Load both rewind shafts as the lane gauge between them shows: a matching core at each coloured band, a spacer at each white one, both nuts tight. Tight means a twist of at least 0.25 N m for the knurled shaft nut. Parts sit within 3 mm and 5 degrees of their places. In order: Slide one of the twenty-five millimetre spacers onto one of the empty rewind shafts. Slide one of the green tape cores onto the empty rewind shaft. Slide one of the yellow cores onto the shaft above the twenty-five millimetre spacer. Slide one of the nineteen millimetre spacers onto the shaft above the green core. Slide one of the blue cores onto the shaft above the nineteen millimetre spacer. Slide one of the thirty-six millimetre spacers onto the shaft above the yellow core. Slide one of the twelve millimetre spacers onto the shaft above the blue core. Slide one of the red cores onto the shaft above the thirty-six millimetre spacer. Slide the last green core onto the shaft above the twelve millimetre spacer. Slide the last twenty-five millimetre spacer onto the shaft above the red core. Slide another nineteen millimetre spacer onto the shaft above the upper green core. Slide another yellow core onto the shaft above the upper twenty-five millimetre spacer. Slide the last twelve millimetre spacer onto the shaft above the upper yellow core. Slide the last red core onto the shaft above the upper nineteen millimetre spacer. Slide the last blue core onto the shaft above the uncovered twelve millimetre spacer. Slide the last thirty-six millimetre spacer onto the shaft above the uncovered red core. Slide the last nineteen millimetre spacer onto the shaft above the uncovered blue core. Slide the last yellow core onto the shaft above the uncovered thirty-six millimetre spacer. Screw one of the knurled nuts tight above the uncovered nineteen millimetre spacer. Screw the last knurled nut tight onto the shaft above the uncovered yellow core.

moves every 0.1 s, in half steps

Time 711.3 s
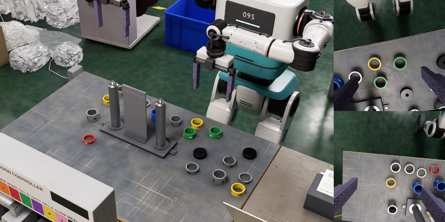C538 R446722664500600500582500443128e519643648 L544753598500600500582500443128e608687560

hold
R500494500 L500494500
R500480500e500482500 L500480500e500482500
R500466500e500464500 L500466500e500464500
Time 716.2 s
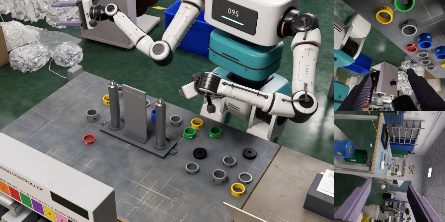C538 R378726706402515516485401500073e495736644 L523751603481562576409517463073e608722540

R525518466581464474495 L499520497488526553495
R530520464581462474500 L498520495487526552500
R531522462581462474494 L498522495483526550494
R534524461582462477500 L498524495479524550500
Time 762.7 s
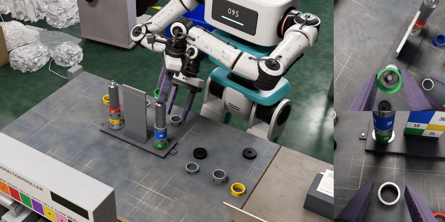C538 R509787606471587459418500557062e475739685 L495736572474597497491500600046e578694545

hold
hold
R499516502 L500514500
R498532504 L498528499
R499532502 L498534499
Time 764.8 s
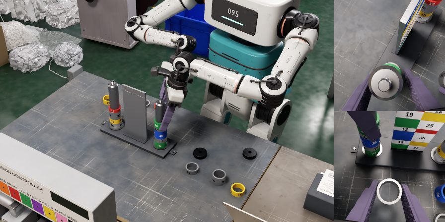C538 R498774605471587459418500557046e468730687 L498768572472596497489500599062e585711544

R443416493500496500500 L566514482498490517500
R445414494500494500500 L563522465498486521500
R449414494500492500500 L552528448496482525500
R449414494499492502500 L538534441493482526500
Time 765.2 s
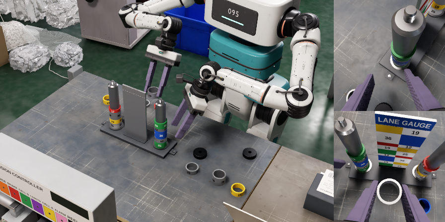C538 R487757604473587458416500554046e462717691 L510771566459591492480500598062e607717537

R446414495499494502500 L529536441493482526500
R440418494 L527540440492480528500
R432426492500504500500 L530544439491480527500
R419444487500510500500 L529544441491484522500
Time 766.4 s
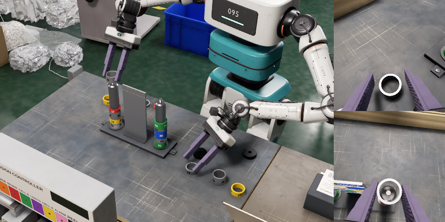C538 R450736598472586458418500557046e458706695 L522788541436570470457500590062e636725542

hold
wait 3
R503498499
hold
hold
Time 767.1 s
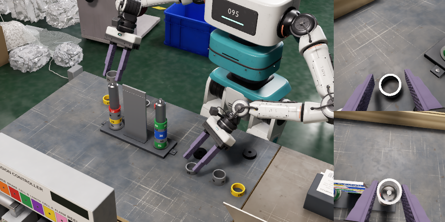C538 R450736598472586458418500557046e458706694 L522788541436570470457500590062e636725542

hold
R497516501 L500512500
R497530501 L501524498
R497534501 L501526498
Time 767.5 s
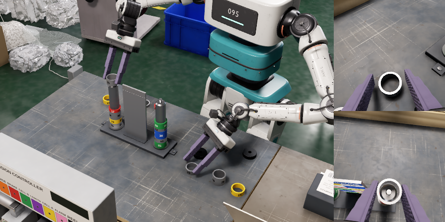C538 R450740598472586459418500557046e459707695 L522792540436570470457500590062e636726542

R500534500 L500520500500500500495
R500546500 L500510500
R499562502 L500504500
R500578500
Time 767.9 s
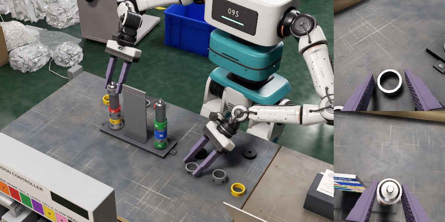C538 R450750598472586459418500557046e460711698 L522794540436570470457500590062e636728543

R500584500
R500572500 L500500500500500500495
R500552500500500500516
R500530500 L500500500500500500495
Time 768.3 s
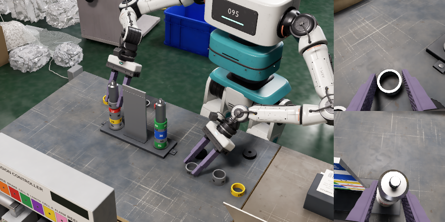C538 R450766598472587459418500557046e462716700 L522794541436570470457500590047e636728543

R500514500 L500498500
L500486500500500500495
L499468502
L492440507
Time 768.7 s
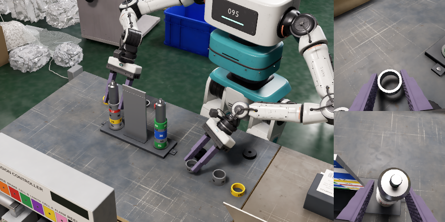C538 R450767598472587459418500557062e462717700 L522789541436570470457500590046e636726542

R501498503500502500500 L485418512
R508500511500504500500 L478406516500500500495
R515500523499506502500 L472402519
R522504545496514503500 L469402525500498500500
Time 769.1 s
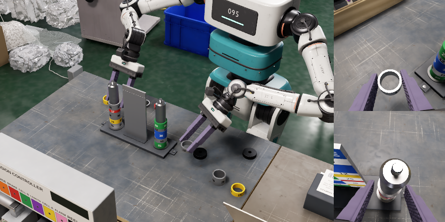C538 R451767600470586459419500559062e462717702 L518770544436570470457500590045e631720538

R529510562495522504500 L466402525500498500504
R520514567495528506500 L466404527
R503520563495532506500 L467404528
R488524554495532504500 L466408534
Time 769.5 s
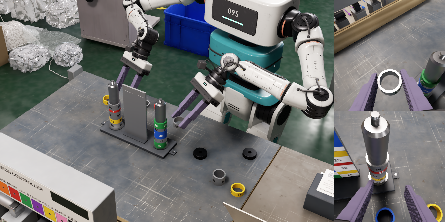C538 R455771616457582464435500576062e465718712 L509746551436570469456500590045e618714535

R476524546495532506500 L464414542
R470522541495534506500 L459428553500502500500
R466518539496534507500 L454448562
R464518540497532510500 L453478561
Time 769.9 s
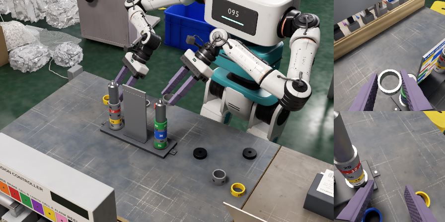C538 R449775624446579472454500589062e467720716 L501733562436571470457500590045e600707536

R464520544497532510500 L456504554
R462524552497532510500 L469514538
R462530557496532512500 L482516522
R468538558497528510500 L491512509
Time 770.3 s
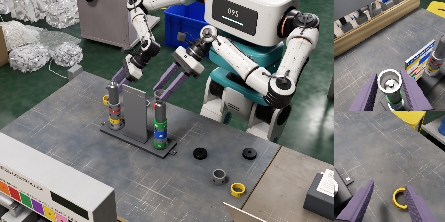C538 R440780635434574485478500597062e469722719 L494735571436571470457500590045e589708541

R474542550501522507500
R484534535500516504500
R493524519498510504500
R498512508
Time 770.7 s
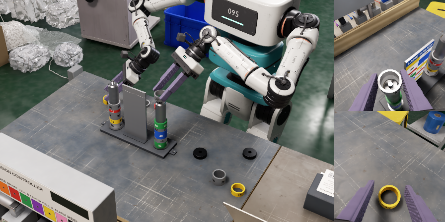C538 R436788644429571493491501600062e471724720 L494735571436570470457500590045e589708541

hold
R500500500
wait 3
R499512502 L500514500
R501524503 L500526500
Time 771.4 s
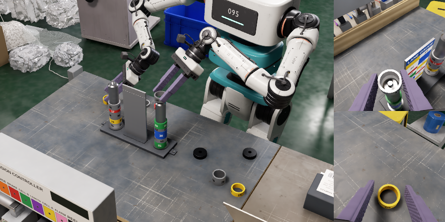C538 R436790644430571493491501600062e471724721 L494737571436571470457500590045e589709541

R501526503 L498530499
R500520500500500500495 L500532500
R500512500 L500540500
L500548500
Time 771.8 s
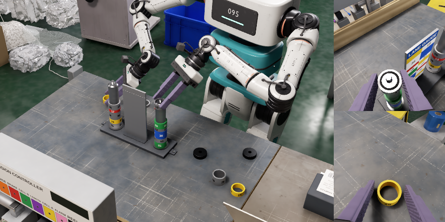C538 R436794644429571493491501600057e472726720 L494745571436570470457500590045e591713542

L500558500
R500500500500500500495 L500560500
L500552500
R500500500500500500495 L500540500500500500517
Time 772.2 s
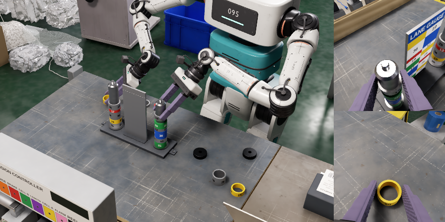C538 R436794644429571493491501600047e472726720 L493758571436570470457500590045e593719543

L500524500
R498498499500500500495 L500510500
R499486497
R501468494500500500495
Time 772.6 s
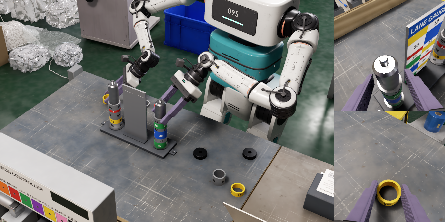C538 R436792644429571493491500600046e471726720 L493760571436570470457500590062e594720543

R498440486500496500504
R498418474500490500500 L502500501
R497408462500482500500 L513498505
R496406455502478501500 L527496509
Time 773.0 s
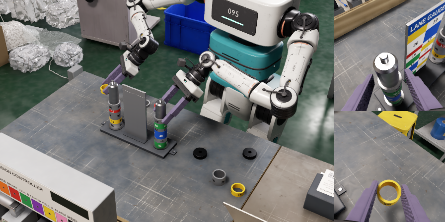C538 R436776638430571487483501598046e469720720 L495760571436570470457500590062e595720543

R497404449502476501500 L548492512500498500500
R499406445500472500500 L565488509
R504406445500468500500 L568486490501494498500
R507404447500466500500 L561486469501490498500
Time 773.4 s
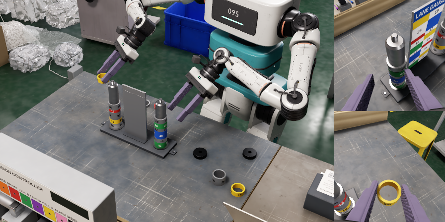C538 R436752625435571471459499591046e465713718 L509757571437571468454500589062e602720540

R514406447498466499500 L549486444501488498500
R523412442498466499500 L535484424502486496500
R535428433500468500500 L515480411501480498500
R542448427499474502500 L493478404500476500500
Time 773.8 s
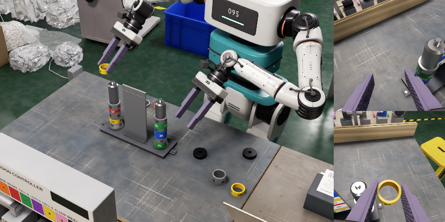C538 R441735614444571458440500580046e462709712 L515753556442572462445499583062e613715536

R541476425499480502500 L478478403498474499500
R536500431500484500500 L472480407497476501500
R524512449500488500500 L468480418499480502500
R512516472 L472482433499486502500
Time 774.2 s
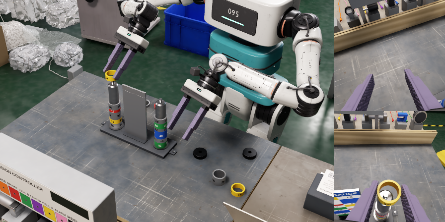C538 R449734599449571451430499571046e460711699 L510749536449571452431500572062e610712535

R506512489498498499500 L479486453497492501500
R502504496498498499500 L487494473497496501500
R500500500 L495496488499498502500
L499498497
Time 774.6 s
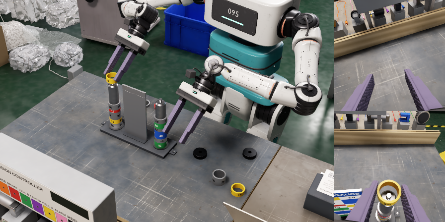C538 R450735597450571450429500570046e460712699 L506747529451571449428500569062e608711535

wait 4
R497500501
hold
hold
hold
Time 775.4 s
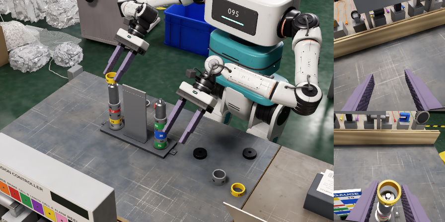C538 R449735598450571450429500570046e460712699 L506747529451570449428500569062e609711535

R502514501
R503528504
R501532503
R500534500
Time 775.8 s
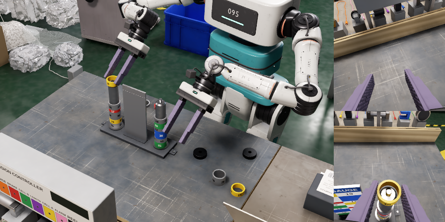C538 R450740598450571450429500570046e461714701 L506747529451570449428500569062e609711535

R500538500
R500548500
R500558500
R500560500
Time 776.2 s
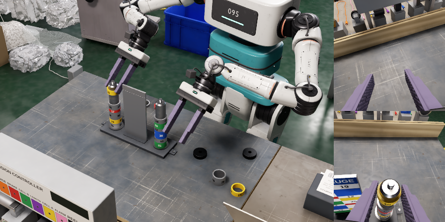C538 R449749598450571450429500570046e463718703 L507747529451570449428500569062e609711535

R500552500
R500540500500500500516
R502524501
R500510500
